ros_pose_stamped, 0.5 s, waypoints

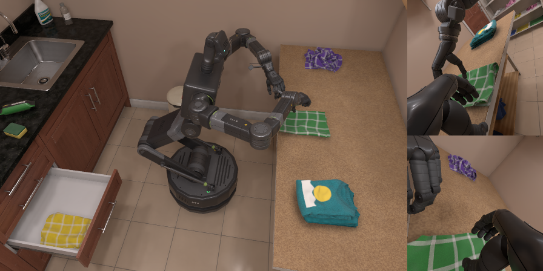R 552 43 907, 13 17 -98, 56 80 21, 47, tips 15 16 124, 21 78 126, 4 78 126, -12 79 122, -27 80 110. L 416 127 902, 17 -23 -96, -57 77 -28, 47, tips 15 -16 124, 21 -78 125, 4 -78 125, -12 -79 122, -28 -80 110. Base. Camera 307 -1272 2130, -14 64 -76, 98 18 -3
right_pose: {position: {x: 0.5520, y: 0.0427, z: 0.9074}, orientation: {x: 0.299, y: 0.948, z: 0.099, w: 0.038}}
right_gripper: {position: 0.0470}
right_thumb: {thumb_x: 0.0147, thumb_y: 0.0157, thumb_z: 0.1243}
right_index: {index_x: 0.0209, index_y: 0.0775, index_z: 0.1257}
right_middle: {middle_x: 0.0035, middle_y: 0.0778, middle_z: 0.1256}
right_ring: {ring_x: -0.0121, ring_y: 0.0786, ring_z: 0.1217}
right_little: {little_x: -0.0274, little_y: 0.0804, little_z: 0.1097}
left_pose: {position: {x: 0.4157, y: 0.1274, z: 0.9022}, orientation: {x: -0.308, y: 0.941, z: -0.135, w: 0.044}}
left_gripper: {position: 0.0474}
left_thumb: {thumb_x: 0.0147, thumb_y: -0.0156, thumb_z: 0.1241}
left_index: {index_x: 0.0213, index_y: -0.0780, index_z: 0.1255}
left_middle: {middle_x: 0.0042, middle_y: -0.0780, middle_z: 0.1254}
left_ring: {ring_x: -0.0124, ring_y: -0.0786, ring_z: 0.1219}
left_little: {little_x: -0.0277, little_y: -0.0804, little_z: 0.1095}
base: {forward: 0.0000, left: 0.0000, turn_left: 0.000}

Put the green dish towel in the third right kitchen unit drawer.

right_pose: {position: {x: 0.4733, y: -0.0736, z: 0.8748}, orientation: {x: 0.564, y: 0.810, z: 0.133, w: 0.093}}
right_gripper: {position: 0.0499}
right_thumb: {thumb_x: 0.0146, thumb_y: 0.0134, thumb_z: 0.1243}
right_index: {index_x: 0.0209, index_y: 0.0803, index_z: 0.1257}
right_middle: {middle_x: 0.0045, middle_y: 0.0799, middle_z: 0.1256}
right_ring: {ring_x: -0.0121, ring_y: 0.0801, ring_z: 0.1216}
right_little: {little_x: -0.0274, little_y: 0.0823, little_z: 0.1087}
left_pose: {position: {x: 0.4715, y: 0.0693, z: 0.8738}, orientation: {x: -0.563, y: 0.810, z: -0.136, w: 0.095}}
left_gripper: {position: 0.0501}
left_thumb: {thumb_x: 0.0146, thumb_y: -0.0139, thumb_z: 0.1241}
left_index: {index_x: 0.0213, index_y: -0.0798, index_z: 0.1254}
left_middle: {middle_x: 0.0042, middle_y: -0.0800, middle_z: 0.1254}
left_ring: {ring_x: -0.0124, ring_y: -0.0804, ring_z: 0.1218}
left_little: {little_x: -0.0277, little_y: -0.0817, little_z: 0.1095}
base: {forward: -0.0001, left: 0.0000, turn_left: 0.000}
